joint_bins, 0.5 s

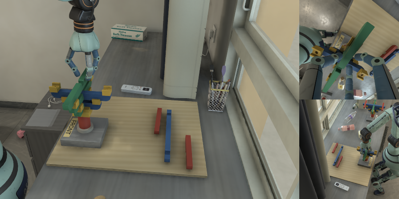R joints -27 -10 115 -4 68 49, 283 141 1042, -6 -1 -100, 94 -34 -5, 34, tips 0 -27 146, 20 13 146, -20 13 146. Torso joints 186. Base. Camera 253 -696 1466, 25 80 -54, 96 -28 3

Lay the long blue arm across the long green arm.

158 138 99 133 144 95 65 128 128 128 129 129 128 127 128 128 128 128 128 128
